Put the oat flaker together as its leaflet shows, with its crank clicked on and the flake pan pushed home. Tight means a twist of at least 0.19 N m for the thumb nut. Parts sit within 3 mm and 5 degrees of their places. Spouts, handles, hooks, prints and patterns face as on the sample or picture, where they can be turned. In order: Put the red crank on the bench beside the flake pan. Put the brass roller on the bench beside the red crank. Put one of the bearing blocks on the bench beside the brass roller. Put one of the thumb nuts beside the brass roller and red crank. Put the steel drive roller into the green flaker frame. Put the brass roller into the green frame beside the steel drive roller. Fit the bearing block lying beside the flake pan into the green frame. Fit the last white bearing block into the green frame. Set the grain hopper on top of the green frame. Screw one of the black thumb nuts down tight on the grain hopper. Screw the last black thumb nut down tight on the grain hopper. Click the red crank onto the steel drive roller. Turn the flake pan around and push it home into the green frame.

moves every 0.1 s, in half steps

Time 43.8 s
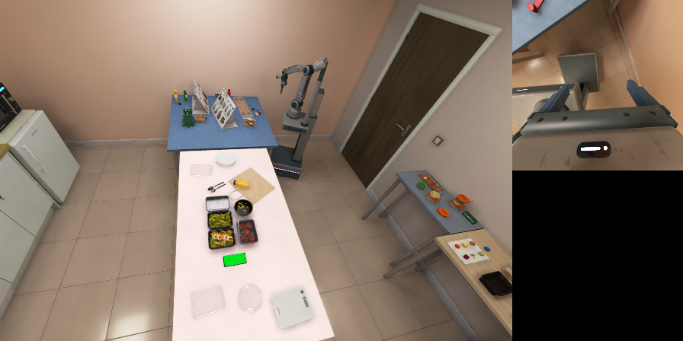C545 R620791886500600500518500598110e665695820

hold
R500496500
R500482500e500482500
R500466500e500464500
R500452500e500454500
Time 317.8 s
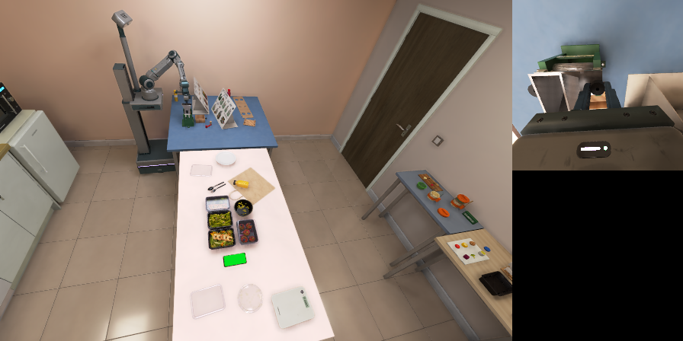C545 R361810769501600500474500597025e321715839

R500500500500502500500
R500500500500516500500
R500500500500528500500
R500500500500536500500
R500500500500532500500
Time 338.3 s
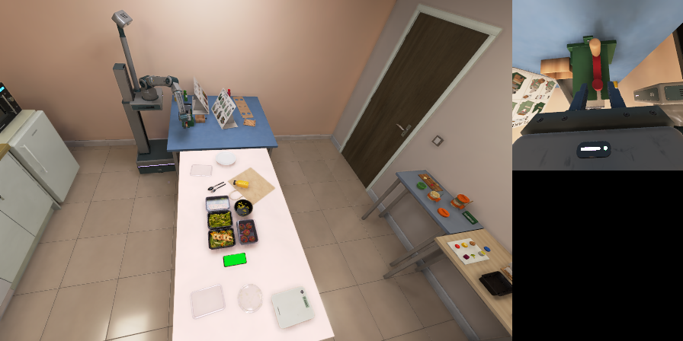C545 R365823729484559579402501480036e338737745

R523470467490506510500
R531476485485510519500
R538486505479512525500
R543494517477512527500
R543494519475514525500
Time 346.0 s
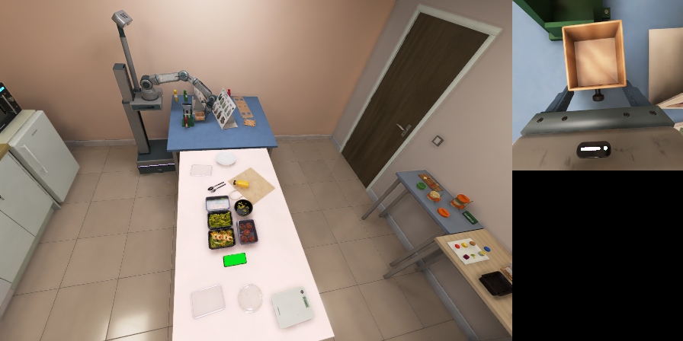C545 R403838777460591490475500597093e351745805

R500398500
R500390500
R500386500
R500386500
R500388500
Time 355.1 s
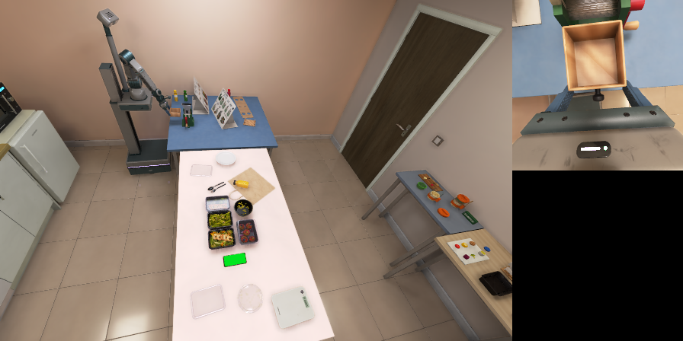C545 R322822745540591508520500402093e256690733

R506568504e489612358
R506572504e498614382
R504574502500502498500
R502572502
R506558504
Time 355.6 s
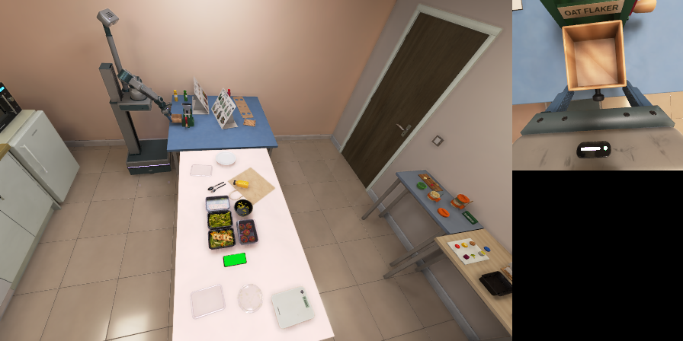C545 R324840746541591508519500402093e256718704

R512540506e519552475
R520520505e522528491
R524506505e522512501
R524500505e520502505
R524500505e520502507
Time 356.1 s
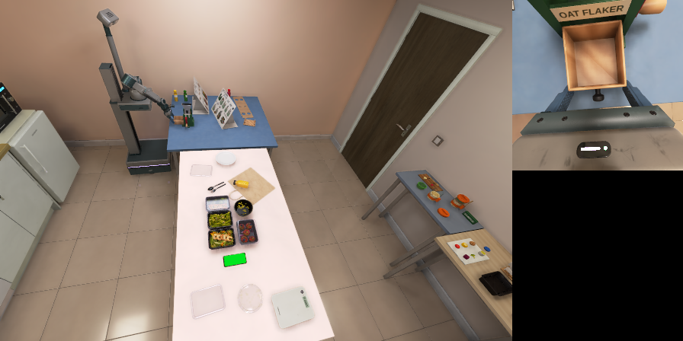C545 R328844747540591508519500402093e262725702

R528500505e524500509
R540500508e530502511
R558500512e541508514
R575500519e551512516
R581500521e555512520
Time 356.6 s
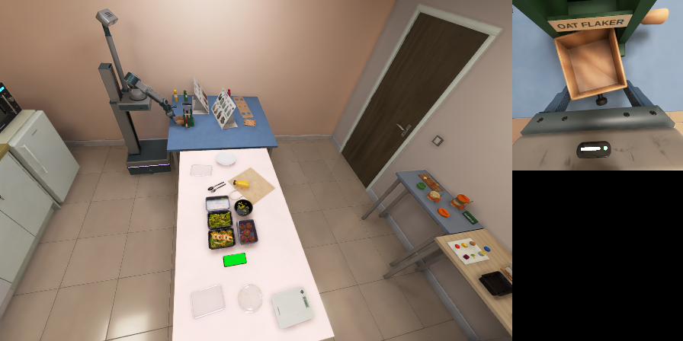C545 R334844746538592508522500402097e269723706

R587500526502508494490e551522514
R587500532504506492490e544528510
R506504504500500500490e500500500 B500500500
R498504506500500500490e492502494
R496504504500506500490e491516484
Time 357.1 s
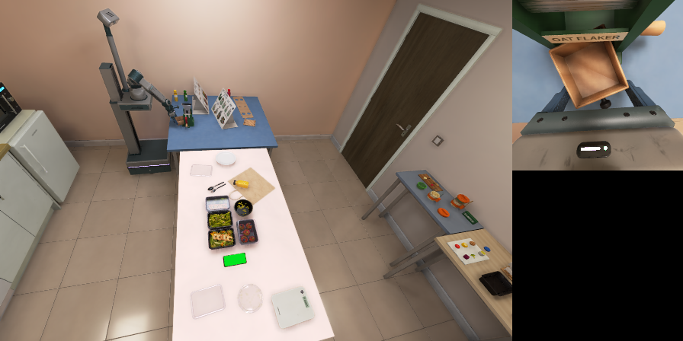C545 R337845746535593507524498403101e274719711

R512502505502506496490e497520486
R514502507502504496490e495516486
R512500506500504496490e496514488
R510500504e493514486
R508500502502504496500
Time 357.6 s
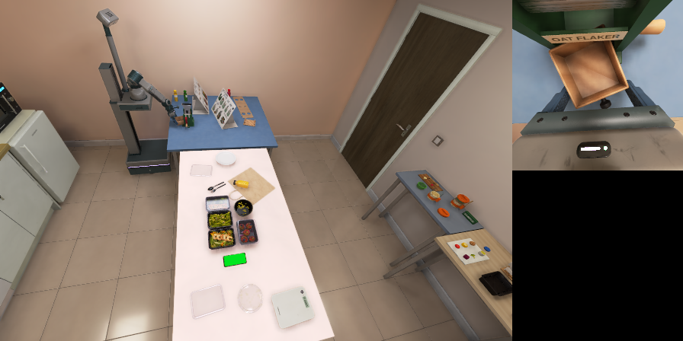C545 R337845746535593507523499403101e274720711

R506500502
R504500502
R504500502
R502498500
R500498500
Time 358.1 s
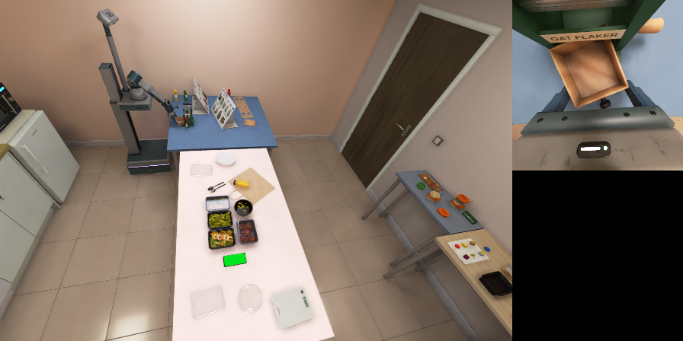C545 R337845745536593507522499402100e273721709

R496498500
R488496503502502498500
R482496503
R476496501502502498500
R474498501
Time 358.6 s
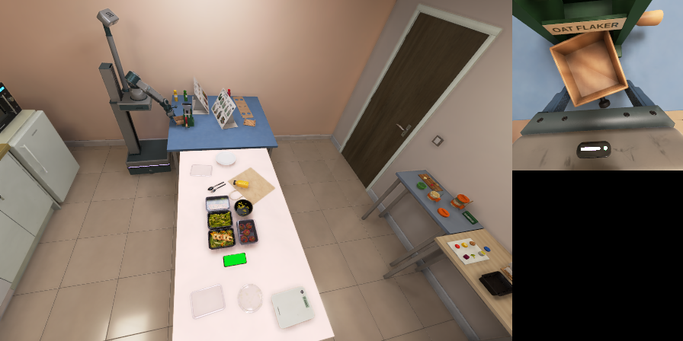C545 R333844745538592507520499402099e269721707

R474496501502502496500
R476496503e467512479
R476496503e469510481
R474496503502500498500e471508485
R476496501e469506485
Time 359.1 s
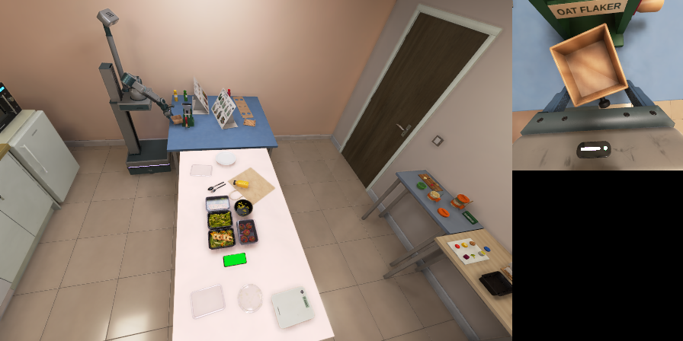C545 R327843746540591508519500402099e261723702

R476496501502502498500e471506487
R478498501502502498500
R482498501
hold
hold
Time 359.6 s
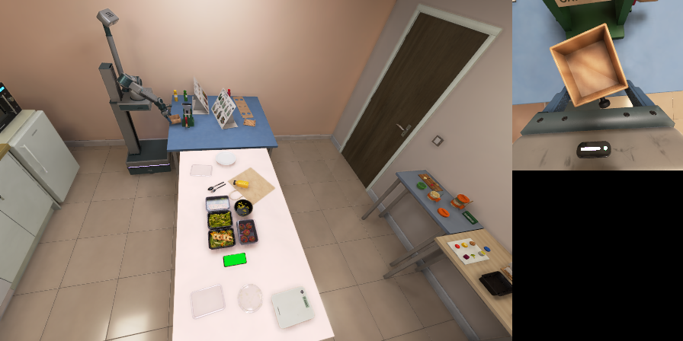C545 R322843746541591508518501402099e256725700

R500500500
hold
hold
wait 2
R500500500500504500500
R500502502500510502500
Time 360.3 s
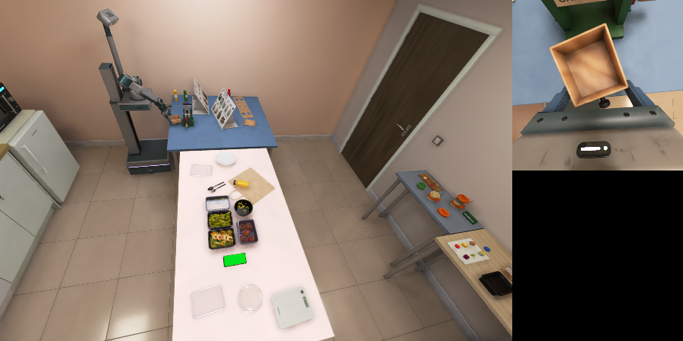C545 R322843746541591508518500402099e256725700

R500504502500520504500
R500506502500526506500
R500508502500528506500e514524493
R500508502500526504500
R502504502500520502500
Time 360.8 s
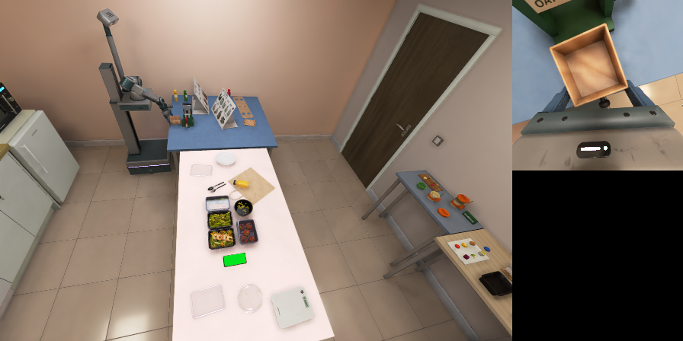C545 R323845746537593499495501400099e259729699

R500502502500514502500
hold
hold
R500500500
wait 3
R500498500500502500500
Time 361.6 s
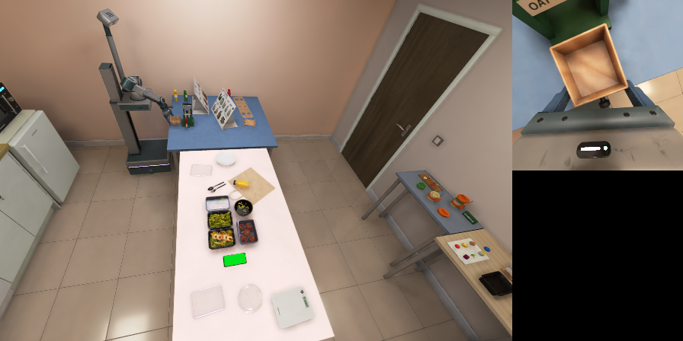C545 R323845746536593498490501400099e260730699

hold
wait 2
R500502500
R500506500
R500510500
R500512500
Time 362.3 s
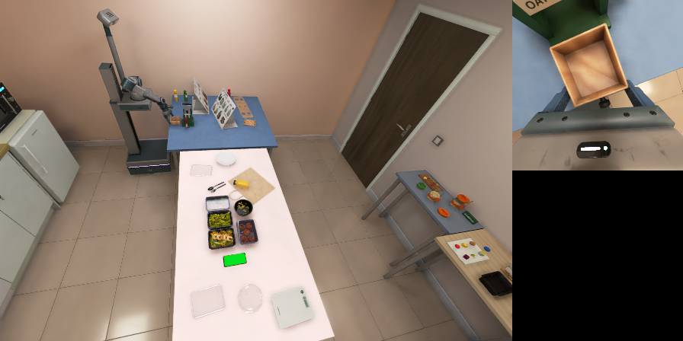C545 R323846746536593497490501401099e261731698

R500512502
R500510502
R500510500e502516496
R500498498
hold
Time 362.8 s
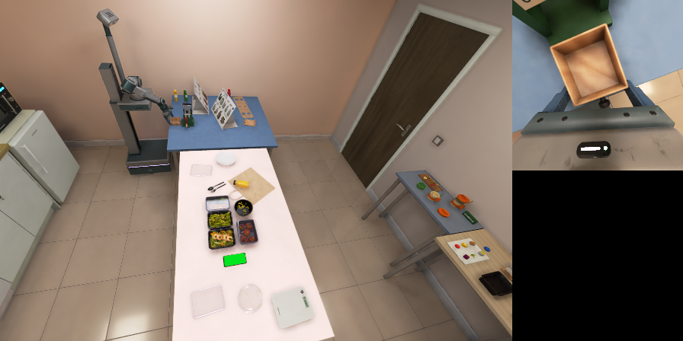C545 R322848746536593498490502401099e261733698

hold
hold
hold
hold
R500500500500500500511
hold
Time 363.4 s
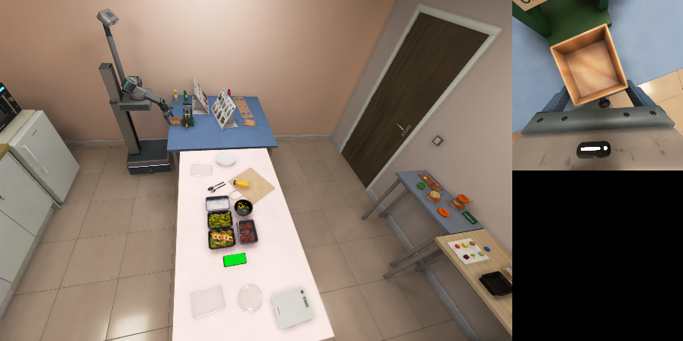C545 R323848746536593497490501401102e262733698

hold
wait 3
R498500500500494500500
R496500500498488498500
R492500498498480496500
R490502496500476496500
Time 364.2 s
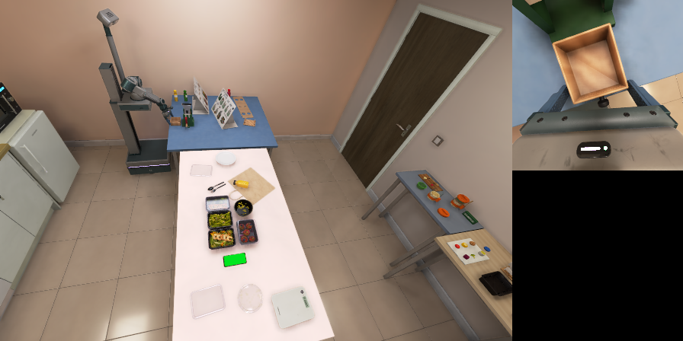C545 R322848746537593499497500400110e260732698

R490502496500474496500
R490500498500474496500e480492497
R492500500500478496500
R494500498500486496500
R498500500500494498500
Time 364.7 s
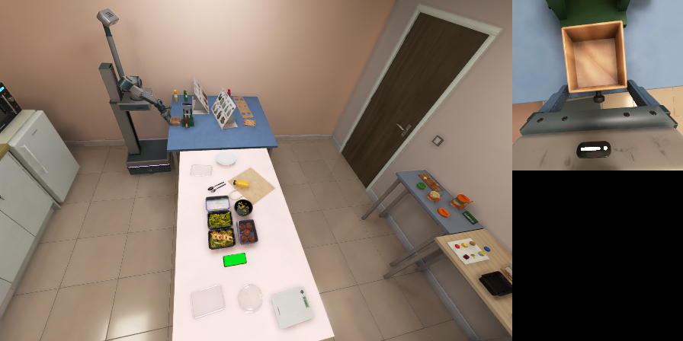C545 R320848746540591506517500401110e256730697

hold
hold
R500500500500500500460
R500500498500500500460
R500500500500500500460
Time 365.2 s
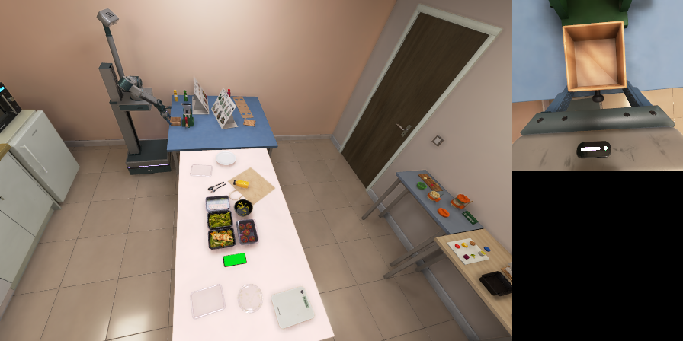C545 R320848746540591507518500402093e256730697

R500500500500500500490
R500500500500500500490
R500500500500500500490
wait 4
R500490498500498500500
R502482498
R506478500500498500500
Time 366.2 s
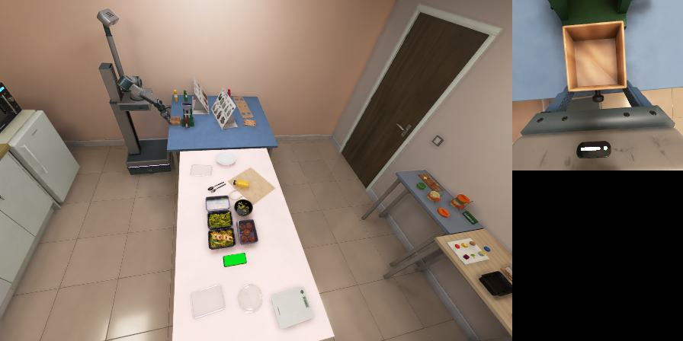C545 R320847745540591507519500402093e256727699

R512480501500498500500
R516486501500498500500
R520494503
R518500503
R516500501e510504502
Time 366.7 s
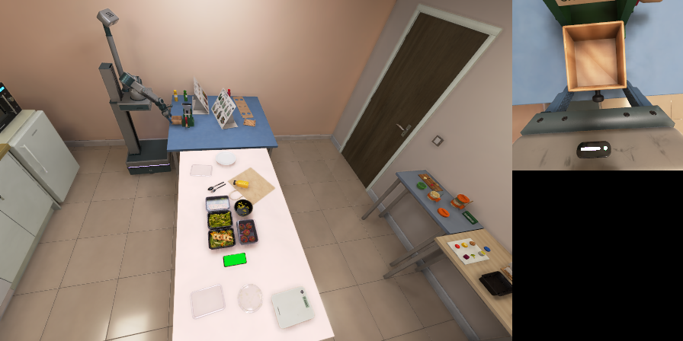C545 R324844746540591508520500402093e260723702

R510498502e504504500
hold
hold
R500500500
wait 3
R502500500
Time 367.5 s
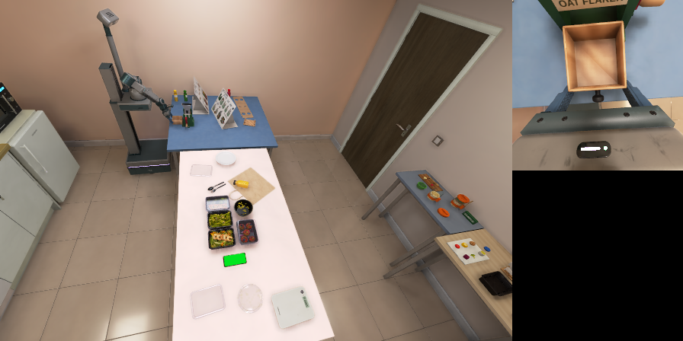C545 R325844746540591508520500402093e261723702

R508500500500498500500
R512502499
R512502499
R510502502
R510500502
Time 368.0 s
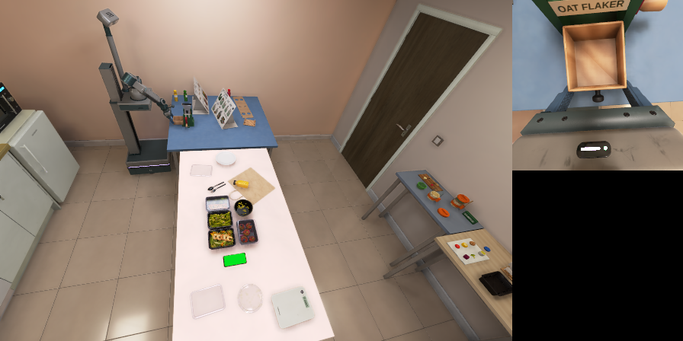C545 R328844746540591508521500402093e263723703

R512498501
R512498501
R512500503
R512500503
R512500501
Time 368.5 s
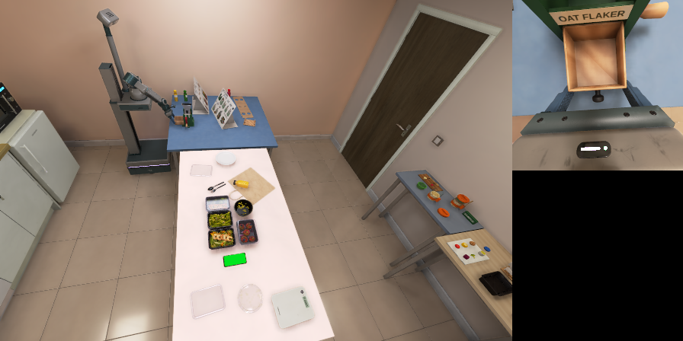C545 R331845747540591508521500402093e266723705

R510498502
R510498504e504506498
R512500503e506504500
R512500501e508506502
R512500501e508502504
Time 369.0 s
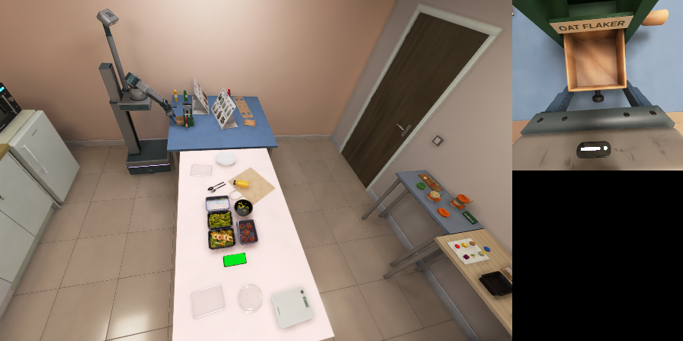C545 R334845747540591508521500402093e268723705

R512500503e508502504
R512500503
R512500501
R510498502
R510500502
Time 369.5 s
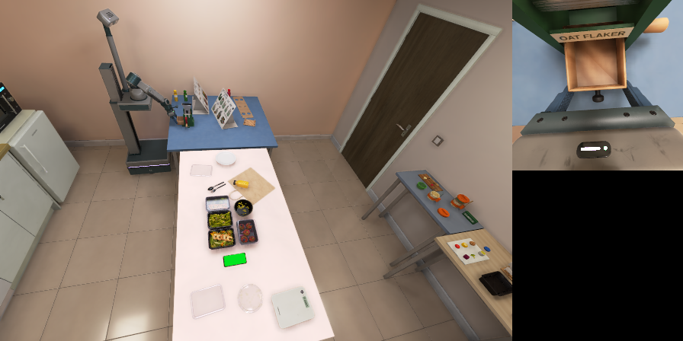C545 R336845748540591508521500402093e271723707

R512500501
R512500503
R512498503
R512498501498500498500
R512500501
